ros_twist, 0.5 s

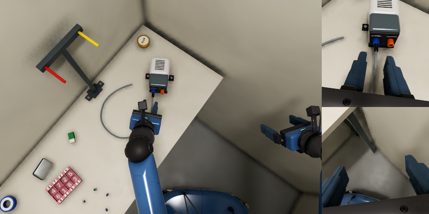R 495 -130 985, 51 23 -83, 37 -93 -4, 94. L 543 298 942, 76 -4 -64, -12 -99 -8, 30. Base. Camera 309 238 1769, 27 2 -96, 7 -100 -1

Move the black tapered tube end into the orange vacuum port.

right_twist: {linear: {x: 0.000, y: 0.000, z: 0.000}, angular: {x: 0.00, y: 0.00, z: 0.00}}
right_gripper: {position: 0.094}
left_twist: {linear: {x: 0.036, y: -0.009, z: -0.035}, angular: {x: -0.13, y: -0.06, z: 0.19}}
left_gripper: {position: 0.030}
cmd_vel: {linear: {x: 0.000, y: 0.000}, angular: {z: 0.000}}
